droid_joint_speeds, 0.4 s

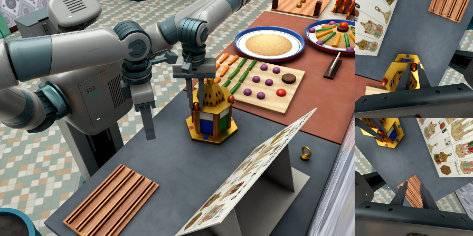R joints 145 26 -114 106 -42 83 12, 467 -97 240, 0 0 -100, 82 -58 0, 42. L joints 127 37 -97 123 -58 87 27, 434 141 151, 0 -1 -100, -83 -56 0, 22. Torso joints 487. Base. Camera 939 -449 794, -53 52 -67, 75 66 -8

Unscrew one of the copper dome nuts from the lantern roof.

[0.00, 0.00, 0.00, 0.00, 0.00, 0.00, 0.00, 0.67, -0.07, 0.01, 0.09, 0.00, -0.02, 0.06, -0.42, 0.75, 0.000, 0.000, 0.000, 0.000]
